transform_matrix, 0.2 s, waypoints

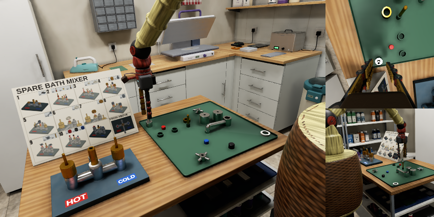R 744 165 79, 0 1 -100, -97 25 0, 42. Base. Camera -20 533 486, 78 -46 -42, -53 -84 -7
matrix: -0.254 -0.967 0.001 0.744 -0.967 0.254 0.005 0.165 -0.005 0.001 -1.000 0.079; gripper: 0.042
base: 0.000 0.000 0.000

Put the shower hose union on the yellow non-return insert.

matrix: -0.254 -0.967 0.000 0.745 -0.967 0.254 0.005 0.163 -0.005 0.001 -1.000 0.066
